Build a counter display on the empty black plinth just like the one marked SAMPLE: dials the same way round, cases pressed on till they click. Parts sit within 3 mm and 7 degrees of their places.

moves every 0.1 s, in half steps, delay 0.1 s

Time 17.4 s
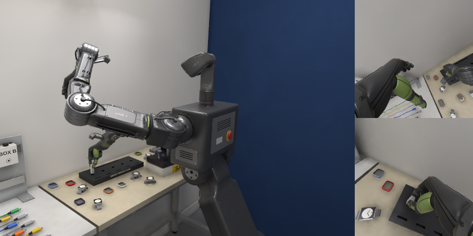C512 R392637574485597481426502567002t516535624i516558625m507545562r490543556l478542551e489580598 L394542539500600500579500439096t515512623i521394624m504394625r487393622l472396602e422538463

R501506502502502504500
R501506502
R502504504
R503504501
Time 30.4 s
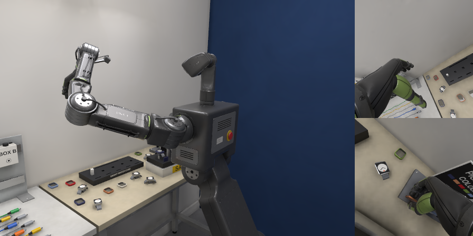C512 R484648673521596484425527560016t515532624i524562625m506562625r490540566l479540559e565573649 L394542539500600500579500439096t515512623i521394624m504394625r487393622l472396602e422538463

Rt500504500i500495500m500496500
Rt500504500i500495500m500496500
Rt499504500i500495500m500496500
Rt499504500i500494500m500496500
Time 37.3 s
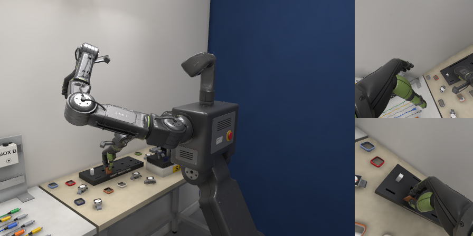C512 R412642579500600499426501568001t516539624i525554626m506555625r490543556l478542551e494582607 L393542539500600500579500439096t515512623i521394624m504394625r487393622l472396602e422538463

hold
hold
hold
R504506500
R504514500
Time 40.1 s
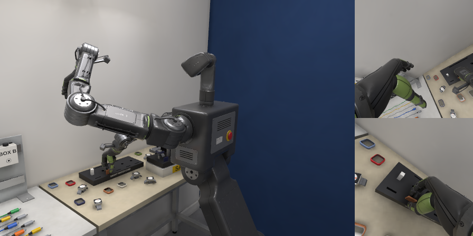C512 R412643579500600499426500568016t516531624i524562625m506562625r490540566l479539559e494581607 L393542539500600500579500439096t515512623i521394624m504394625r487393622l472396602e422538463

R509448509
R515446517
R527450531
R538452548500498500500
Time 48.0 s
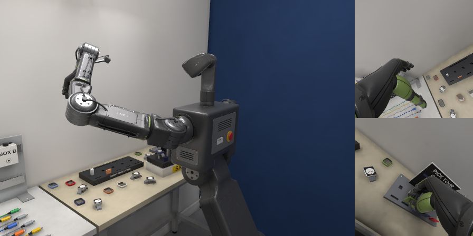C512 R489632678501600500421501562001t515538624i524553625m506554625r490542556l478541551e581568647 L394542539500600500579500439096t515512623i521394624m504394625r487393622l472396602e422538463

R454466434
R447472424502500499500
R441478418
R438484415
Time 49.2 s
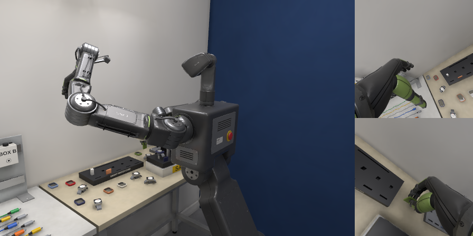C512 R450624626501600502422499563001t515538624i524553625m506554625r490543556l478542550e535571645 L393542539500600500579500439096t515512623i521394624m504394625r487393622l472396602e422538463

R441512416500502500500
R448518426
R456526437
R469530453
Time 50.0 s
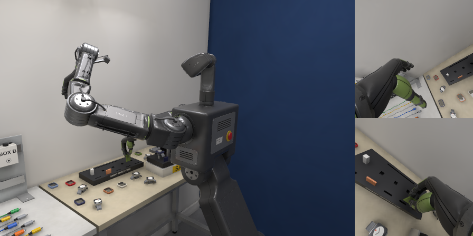C512 R433634603501600502423499563001t515538624i524553625m506554625r490543556l478542550e513578632 L393542539500600500579500439096t515512623i521394624m504394625r487393622l472396602e422538463

R502520499
R502512499
hold
hold
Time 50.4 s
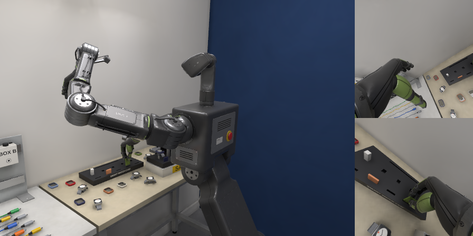C512 R433639602501600502423499563001t515538624i524553625m506554625r490543556l478542550e513579631 L393542539500600500579500439096t515512623i521394624m504394625r487393622l472396602e422538463

hold
hold
hold
R506498503
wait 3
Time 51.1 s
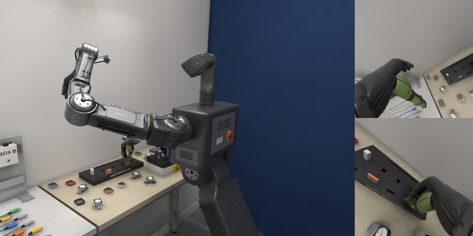C512 R433639603501600502423499563001t515538624i524553625m506554625r490543556l478542550e514579632 L393542539500600500579500439096t515512623i521394624m504394625r487393622l472396602e422538463

hold
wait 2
R503502501501504502500
R503506501502508504500
R503508501502506504500
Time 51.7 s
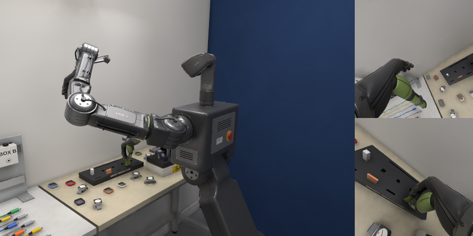C512 R433639603500600503424498565001t515538624i524553625m506554625r490543556l478542550e513580631 L393542539500600500579500439096t515512623i521394624m504394625r487393622l472396602e422538463

R501506502
R503504501
R503504501
R503504501
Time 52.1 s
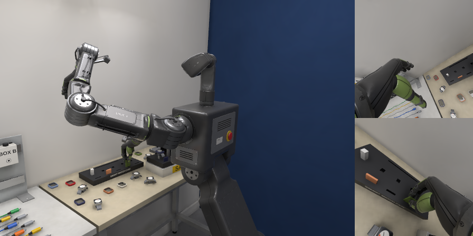C512 R433641603499600503425497566001t515538624i524553625m506554625r490543556l478542550e513581631 L393542539500600500579500439096t515512623i521394624m504394625r487393622l472396602e422538463

R503506501
hold
hold
hold
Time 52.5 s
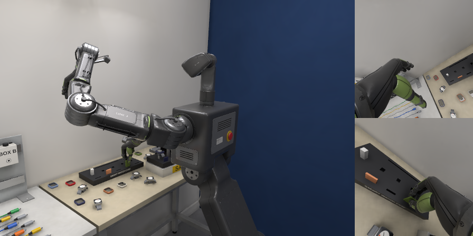C512 R433642603499600503425497566001t514538623i524553625m506554625r490543556l478542550e513581631 L394542539500600500579500439096t515512623i521394624m504394625r487393622l472396602e422538463

hold
hold
R504496500
R504490500
R503488501
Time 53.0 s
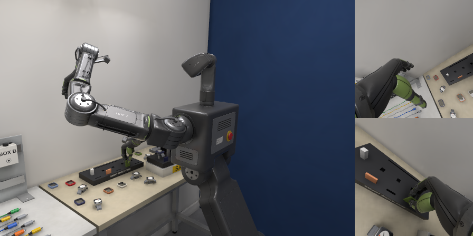C512 R433641603499600503425497566001t514538624i524553625m506554625r490543556l478542550e513581631 L393542539500600500579500439096t515512623i521394624m504394625r487393622l472396602e422538463

R503488501
hold
R503494501
hold
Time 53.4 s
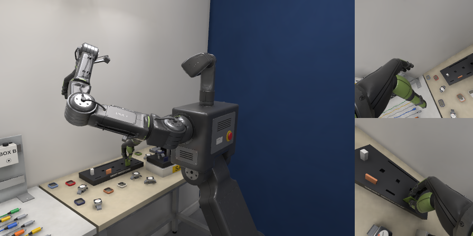C512 R433640603499600503425497566001t514538624i524553625m506554625r490543556l478542550e513580631 L393542539500600500579500439096t515512623i521394624m504394625r487393622l472396602e422538463

hold
hold
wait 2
R503500496509500495500
R500504496514502493500
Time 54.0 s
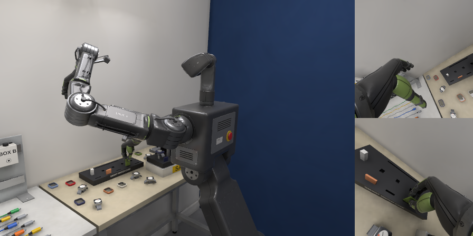C512 R433640603500600504425497566001t514538624i524553625m506554625r490543556l478542550e512580631 L393542539500600500579500439096t515512623i521394624m504394625r487393622l472396602e422538463

R500504496511502494500
R502504499
R503504501
R505506502
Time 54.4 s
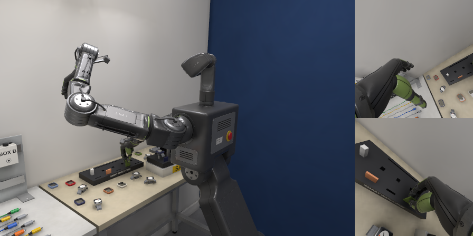C512 R433641603503599510426495567001t514538624i524553625m506554625r490543556l478542550e510580628 L393542539500600500579500439096t515512623i521394624m504394625r487393622l472396602e422538463

R504506500t501508498i499496499m500495498
R503506501
R502506499
hold
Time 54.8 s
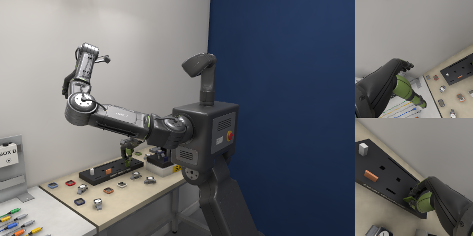C512 R433642603503599510426495567001t514537624i524553625m506553625r490543556l478542550e510581628 L394542539500600500579500439096t515512623i521394624m504394625r487393622l472396602e422538463

hold
hold
R504494500
R503488501
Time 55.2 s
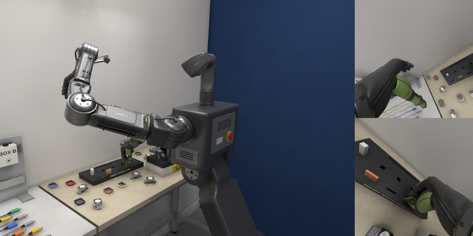C512 R433642603503599510426495567001t514537624i524553625m506553625r490543556l478542550e510581628 L393542539500600500579500439096t515512623i521394624m504394625r487393622l472396602e422538463

R503486501
R502488499
R503492501
hold
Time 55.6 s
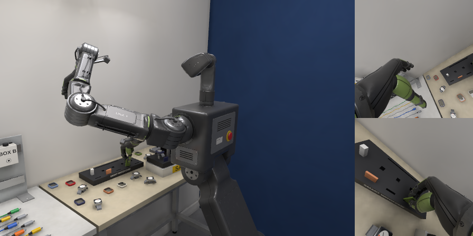C512 R433640603503599510426495567001t514537624i524553625m506553625r490543556l478542550e510580629 L393542539500600500579500439096t515512623i521394624m504394625r487393622l472396602e422538463

hold
hold
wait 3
R501498497508500494500t502509497
R498500496514500488500
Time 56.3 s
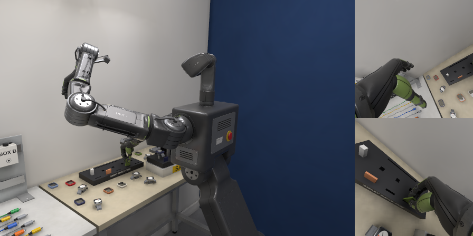C512 R433640603505599512426495567001t514537624i524553625m506553625r490543556l478542550e509579628 L394542539500600500579500439096t515512623i521394624m504394625r487393622l472396602e422538463

R495500496517498485500
R496500497517498485500
R499498498511500490500
hold
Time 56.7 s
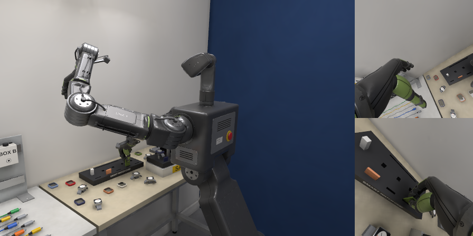C512 R432641602515596523425496566001t514537624i524553626m506553625r490543556l478542550e503578622 L393542539500600500579500439096t515512623i521394624m504394625r487393622l472396602e422538463

hold
hold
hold
hold
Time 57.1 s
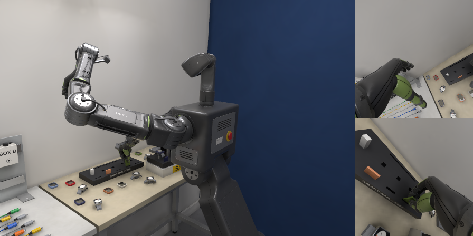C512 R432641603515596523425496566001t514537624i524553626m506553625r490543556l478542550e503578622 L394542539500600500579500439096t515512623i521394624m504394625r487393622l472396602e422538463

hold
hold
R504500500501500502500
R505504502
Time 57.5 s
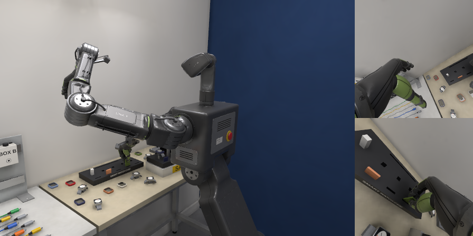C512 R432641602514596523425496566001t514537624i524553626m506553625r490543556l478542550e503578622 L393542539500600500579500439096t515512623i521394624m504394625r487393622l472396602e422538463

R504504503499500503500
R503502501
R502504499
R503506501
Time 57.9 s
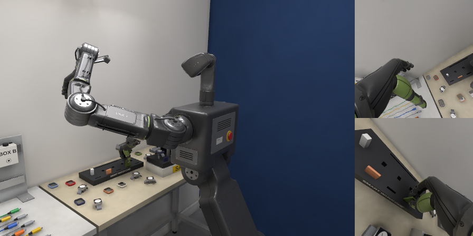C512 R432642603513596523425495566001t514538624i524553626m506553625r490543556l478542550e503579622 L393542539500600500579500439096t515512623i521394624m504394625r487393622l472396602e422538463

R503506501
R503506501
R502502499
hold
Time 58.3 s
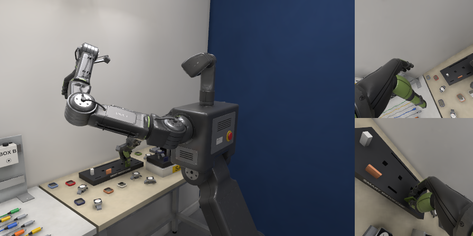C512 R432644603514596523425495566001t514538624i524553626m506554625r490543556l478542550e503579622 L393542539500600500579500439096t515512623i521394624m504394625r487393622l472396602e422538463

hold
hold
R503506501
R503512501
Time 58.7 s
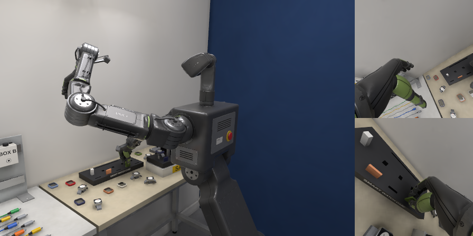C512 R432644603513596523425495566001t514538624i524553626m506554625r490543556l478542550e503580622 L393542539500600500579500439096t515512623i521394624m504394625r487393622l472396602e422538463

R503514501
R503510501
R503506501
hold
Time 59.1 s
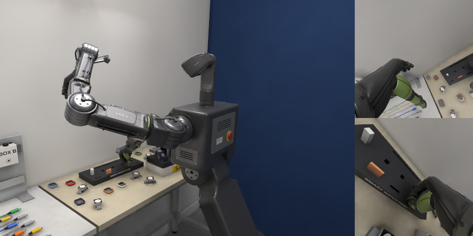C512 R432646603513596523425495566001t514537624i524553625m506553625r490543556l478542550e503581622 L394542539500600500579500439096t515512623i521394624m504394625r487393622l472396602e422538463

Rt503509497
hold
Rt502507498i499497499m500497498
Rt501503500i500499500m500499500
Rt500499500i500501500m500501500
Rt500497500i500504500m500504500
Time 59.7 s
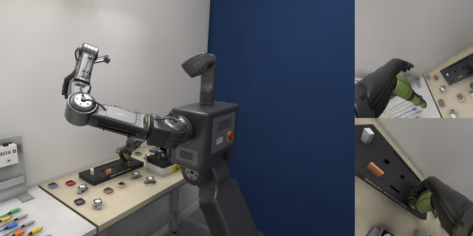C512 R432646603513596523425495566002t514536624i523552625m506554625r490543556l478542550e503581622 L393542539500600500579500439096t515512623i521394624m504394625r487393622l472396602e422538463

Rt500496499i500506500m500506500
Rt501494499i501511500m500507500r500500503l500499503
Rt501497500i501512501r500499503
Rt501500500i501512501r500498507l501498506
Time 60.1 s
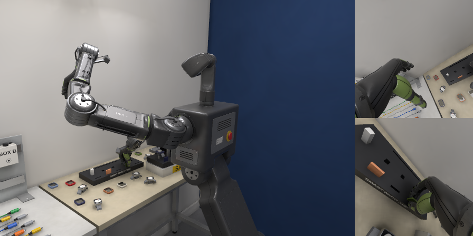C512 R432647603513596523425495566013t515531624i523558624m506560625r490542557l478541552e503581622 L393542539500600500579500439096t515512623i521394624m504394625r487393622l472396602e422538463

Rt500501501r500499503l500499503
Rt501502500i500502501m500499500r500499506l501499505
Rt501506499i500496500m500497499r500500502l501500502
Rt501509497i499494499m500496498r500501498l501501498
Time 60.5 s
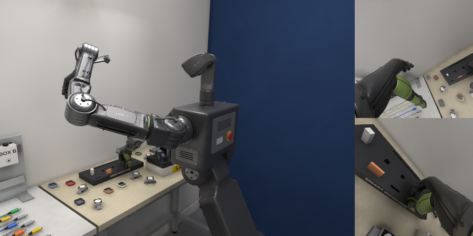C512 R432646603513596523425495566016t515532624i524565625m506561625r490541564l478539557e503581622 L394542539500600500579500439096t515512623i521394624m504394625r487393622l472396602e422538463

Ri499494499m500497499r500500497l501500497
R504500500t499496502i500500501m500503502r500500502l500500502
R504490500t499494502m500504502r499500503l500500503
R503478501t499494502i501503501r499500503
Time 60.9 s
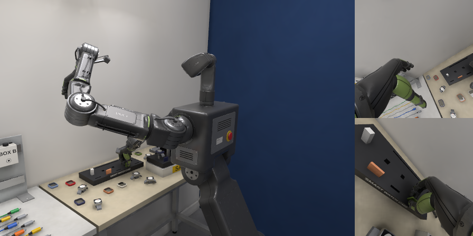C512 R432646603513596523425495566011t515534624i523560625m506560625r490541563l479540557e503580622 L394542539500600500579500439096t515512623i521394624m504394625r487393622l472396602e422538463

R504460503t500498500r500500502l500500501
R506446503e502482508
R511440508501500502500t501501500r500499501l500499501
R517442516i500499500
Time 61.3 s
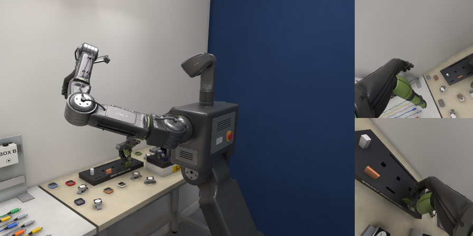C512 R433638603513596523425495566017t515531624i524563625m506562625r490541566l479540559e505576624 L393542539500600500579500439096t515512623i521394624m504394625r487393622l472396602e422538463

R525442530501500502500t500501500
R533442542
R544446554501500502500
R552454561502500504500
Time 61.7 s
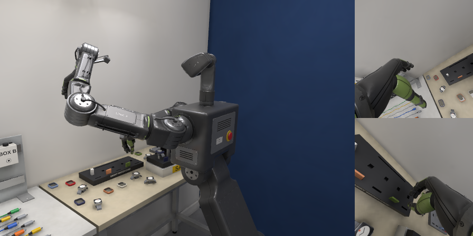C512 R438626610512597523425493566015t515531625i524562625m506562625r490540566l478539559e512569633 L393542539500600500579500439096t515512623i521394624m504394625r487393622l472396602e422538463

R557462570
R559466575503498501500
R564474579502498504500
R567480580502500504500
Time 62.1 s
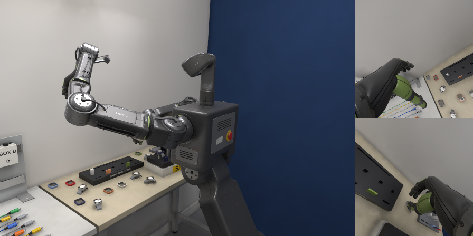C512 R450618625510596525424491565015t515532625i524562625m506562625r490540566l478539559e529564643 L394542539500600500579500439096t515512623i521394624m504394625r487393622l472396602e422538463

R568486584502500504500
R568488587502500504500
R569490586502500504500
R568494584502500504500
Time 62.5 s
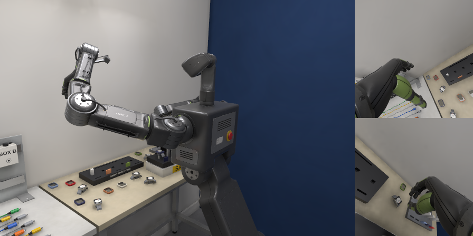C512 R464615644507596526425488565015t515532625i524562625m506562625r490540566l478539559e551563649 L394542539500600500579500439096t515512623i521394624m504394625r487393622l472396602e422538463

R568496584503500505500
R568498584503500505500
R568498584502500504500
R567498585502500504500
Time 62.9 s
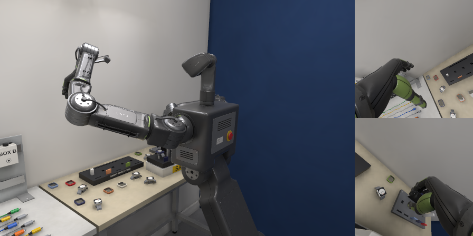C512 R480615664503596528425484564015t515532625i524562625m506562625r490540566l478539559e572563649 L394542539500600500579500439096t515512623i521394624m504394625r487393622l472396602e422538463

R567500585503500505500
R568502584503500505500
R568506584502500504500
R566510583502500504500
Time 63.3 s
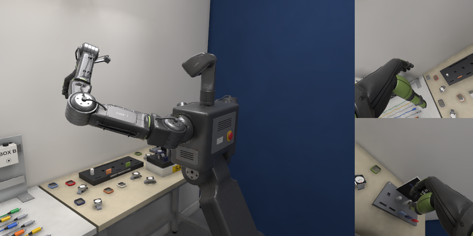C512 R492616680501596529425481564015t515532625i524562625m506562625r490540566l478539559e588564645 L394542539500600500579500439096t515512623i521394624m504394625r487393622l472396602e422538463

R564516579503500505500
R563520578
R558528573502500504500
R554536569502498504500
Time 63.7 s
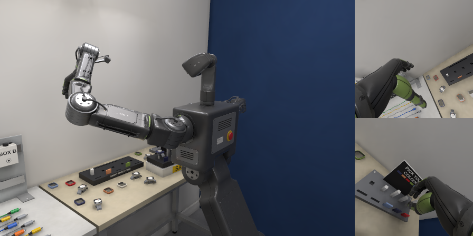C512 R506620698498595530426479563015t515532625i524562625m506562625r490540566l478539559e596564642 L394542540500600500579500439096t515512623i521394624m504394625r487393622l472396602e422538463

R546544555502500504500
R536546542
R524546528503500501500
R515542515
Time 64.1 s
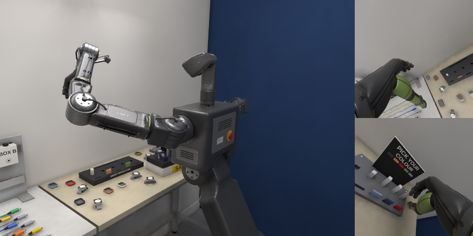C512 R514630709497595531426477563015t515532625i524562625m506562625r490540566l478539559e596566642 L394542540500600500579500439096t515512623i521394624m504394625r487393622l472396602e422538463

R508538507501500502500
R504532503
R502524499
R501516497
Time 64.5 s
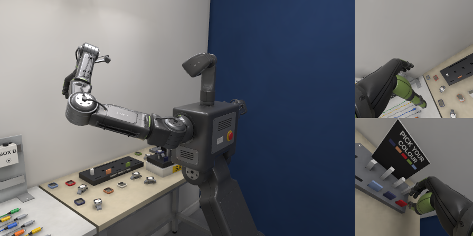C512 R516638711496595531426476563015t515532625i524562625m506562625r490540566l478539559e594568643 L394542540500600500579500439096t515512623i521394624m504394625r487393622l472396602e422538463

R501506497
hold
hold
hold
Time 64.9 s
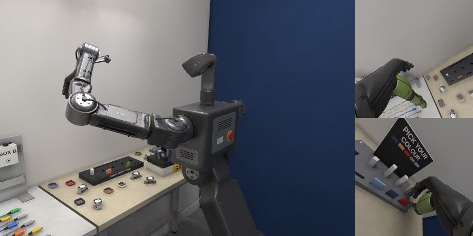C512 R516640711496595531426476563015t515532625i524562625m506562625r490540566l478539559e594568643 L394542540500600500579500439096t515512623i521394624m504394625r487393622l472396602e422538463

hold
R500496496
R498496496
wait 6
R503506496502496499500
